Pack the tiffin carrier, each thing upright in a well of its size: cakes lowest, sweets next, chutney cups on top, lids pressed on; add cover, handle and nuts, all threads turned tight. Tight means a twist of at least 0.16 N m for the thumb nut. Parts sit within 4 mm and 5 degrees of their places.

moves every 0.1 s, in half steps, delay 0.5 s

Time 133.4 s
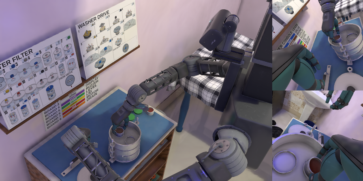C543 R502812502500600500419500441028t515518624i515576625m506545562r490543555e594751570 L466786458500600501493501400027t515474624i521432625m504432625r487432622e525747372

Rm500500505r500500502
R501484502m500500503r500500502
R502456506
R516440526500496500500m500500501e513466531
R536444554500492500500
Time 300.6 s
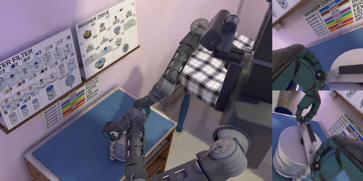C543 R528800515500600500401500489031t515524624i523569626m506570625r490541566e598708585 L495798482500600501596500472030t515476624i524430626m506431626r490460566e526755383

R501500502500506500500 L499500503500506500500
R501500502500508500500i500494500m500495500 L501500502500508500500i500506500m500506500
R500500500500512500500t500499500i500494500m500495500 L500500500500514500500t500501500i500506500m500506500
R500500500500532500500i500499500m500495500 L500500500500534500500t501489497i499506498m500506497r500500499e496480476
R502500499500554500500t501507499i499496499m500498499 L502502499500554500500t502477493i498511496m499510495r500500497
R502500499500566500500t502519494i498491496m500493496r500500498e460524473 L502502499500564500500t503468487i498515494m499513493
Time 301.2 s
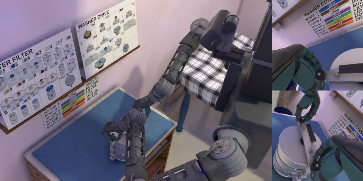C543 R528800515500600500401500490029t515525624i523568626m506569625r490541566e598708585 L495799482500600501596500471028t515475624i524431626m506432626r490460566e526755383

R503500501502562499500t503529489i498485494m500488493r500500497 L503500501502562499500t501470488i498516494r500500497
R501500502502540499500t504522493i498487495m500489495 L501498502502540499500i498519493r500500497
Rt507523492i498487495m499488495r500500497 L502498504t497472489
Rt509525491i497486495m499486494r500500497 L502498504500504500500t495473489r500500497
Rt510529489i497485495m499485494
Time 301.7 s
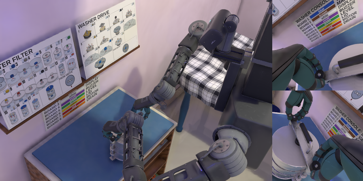C543 R528800515500600500401500513022t515526624i524563626m506564626r490541566e595711584 L495799482500600500587500450019t517471624i523436626m506438625r490460565e526751378

Rm499486494r500500497 Lt494473489r500499497
R499498503500506500500 L501498502500504500500
R499498503500524500500t511529489r500501497 L501498502500524500500
R498500501500542500500e473514479 L503500501500542500500t493473489r500499498
R500500500500534500500 L502498499500534500500
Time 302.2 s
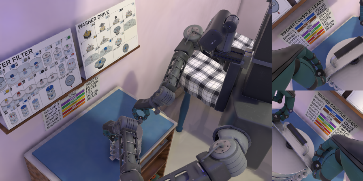C543 R528800515500600500409500541018t510529624i525561625m506564625r490541562e590714580 L495799482500600501568501427016t521469624i525435626m505440624r490460560e525748373

Rt514530488i496486494r500501498 Lt490474489r500499499
hold
Rt516530488r500501499 Lt488474489i496520493m501510495r500499500
R498498501t513523492i497490496m500490496 Lt495481493i497515495m501508497
Rt505508499i499496499m500496499 Lt496493498i499505499m501503499
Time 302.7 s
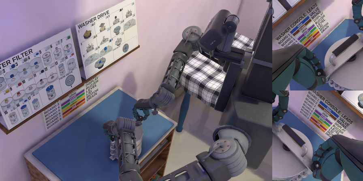C543 R528800515500600500416500554017t509529624i525560625m506563625r490541558e587716578 L495799482500600501557501418015t522468624i525435626m505440624r490459557e525746372

Rt500499500i500501500m500501500r500499500 Lt500501500i501499500m500499500r500501500
Rt500497500i500503500m500503500 L503498501t499503500i501497500m500497500
R500494500t501496500i501505500m500505500 L503494501t499505500i500496500m499495500
R500476500t505485500i500519500m500517500r500499505 L501476502t495518500i500485499m500481500r500501504
R503454501t507484500m500514500e504470505 L502456499t494517500i499487499m501477499r500502506
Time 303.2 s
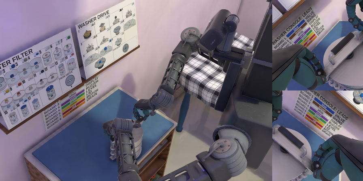C543 R528800515500600500419500559018t509529624i525560625m506563625r490543556e586716577 L495799482500600501552501415015t523468624i524434626m505440624r490457556e525746372

R515434504t505490500i499513500r500499505 L503438486t494512500i499492499m502483499r500501508
R529424507t503498500i499504500r500499506 L509432470t496504500i499499500m502496500
R554428514 L518440446r500500504e509464446
R569438518 L526452428e521462428
R566454517 L530460418m500502501e533464419
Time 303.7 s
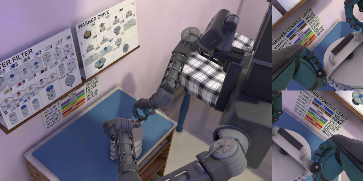C543 R528798515500600500420500559032t509522624i525567625m506570625r490541557e586716577 L495797482500600501552501414030t522475624i525427626m504433625r490458557e525745372

R549468512 L530464422e536460421
R525484507r500500501 L524470435t499500500e533464436
R508494503 L516478452e528476453
L509488475
hold
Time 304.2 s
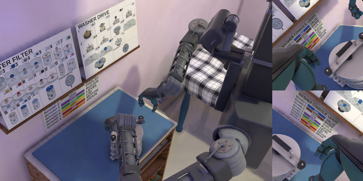C543 R537781518500600500420500559052t514513624i524580625m506580625r490540565e595707584 L499782472499600501552501414053t516487624i524419625m506419625r490460565e526737361

L500500500
hold
hold
hold
hold
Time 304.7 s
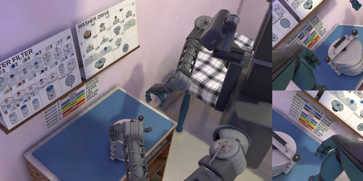C543 R544776520500600500420500559052t515513624i524580625m506580625r490540566e601705587 L504775458499600501552501414052t515487624i524419625m506420626r490460566e534730347

hold
hold
hold
hold
hold
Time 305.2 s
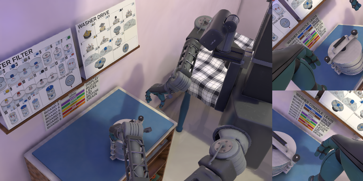C543 R544776520500600500420500560052t515513624i524580625m506580625r490540566e601705586 L504775458500600501551501414052t515487624i524419625m506420626r490460566e534730347

hold
hold
hold
hold
hold
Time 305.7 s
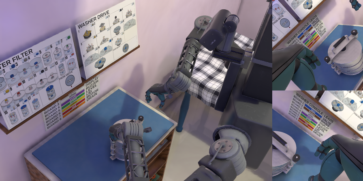C543 R544776520500600500420500560052t515513624i524580625m506580625r490540566e601705586 L504775458500600501551501414052t515487624i524419625m506420626r490460566e534730347

done
